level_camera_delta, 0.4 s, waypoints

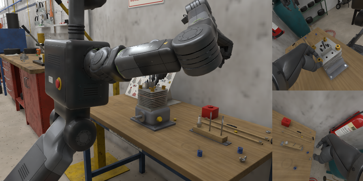R 303 120 870, 0 100 -1, 93 0 38, 14, tips 14 27 124, 15 68 125, 7 43 74, -10 40 66, -22 39 59. L 102 264 1232, -22 97 -11, -41 1 91, 5, tips 18 -32 124, 16 -59 125, 7 -45 63, -10 -43 56, -22 -42 51. Base. Camera 1233, 0 24 97, 100 1 0

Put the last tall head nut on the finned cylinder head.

R500500500t499499501i500500500m500501500r500500500l500500499 L500500500501505501495t497491498i501509497m500500501r500500500l500501500 B500500500
